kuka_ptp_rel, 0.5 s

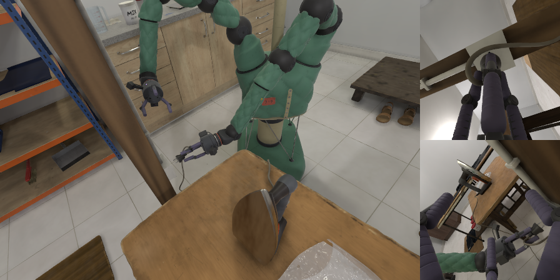R joints 67 20 20 99 80 81 39, 431 -496 819, 89 46 -7, 42 -86 -29, 102. L joints -38 76 65 18 -24 -50 -89, 490 -427 601, 50 -86 -7, -8 3 -100, 27. Torso joints 28. Camera 1012 -160 1227, -69 -18 -70, -12 98 -14

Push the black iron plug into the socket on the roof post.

L: PTP_REL {A1 -1.37, A2 3.09, A3 -1.91, A4 -2.45, A5 4.28, A6 0.44, A7 -5.49}
L: GRIP(1.2)
